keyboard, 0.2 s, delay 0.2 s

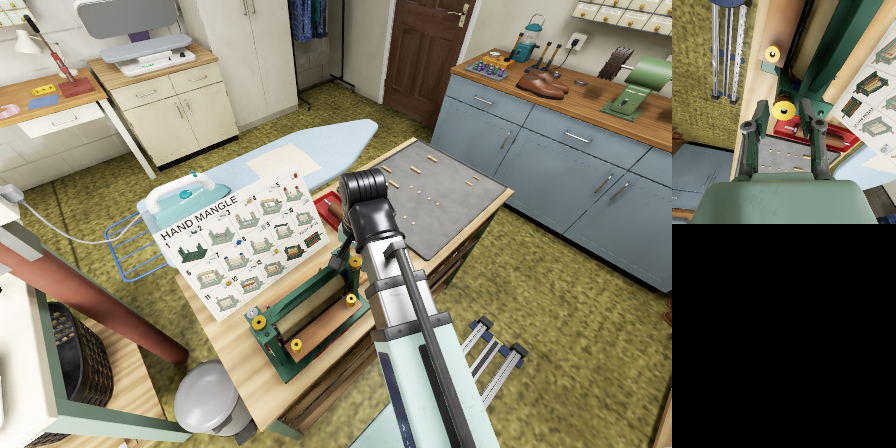R 46 560 355, 0 100 0, -89 0 45, 39. Base. Head 50 50. Camera 778, 0 77 64, 100 0 0

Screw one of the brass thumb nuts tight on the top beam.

> e26 x20
